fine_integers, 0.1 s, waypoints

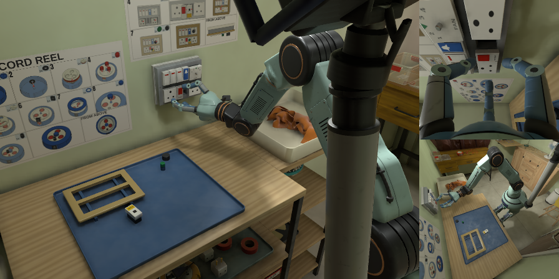R 694 -22 176, 95 30 0, -15 48 -86, 54, tips 0 -35 147, 30 18 147, -30 17 147. Base. Camera -199 530 663, 68 -51 -53, -59 -81 1
69431,-2184,17581,-9953,12477,-5720,5356,0,-3490,14654,2998,1793,14663,-2989,1727,14688,0,0,0

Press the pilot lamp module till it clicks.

69470,-1795,15589,-9587,14174,-6184,5257,0,-3645,14634,2955,1912,14697,-2983,1713,14694,-5,10,1
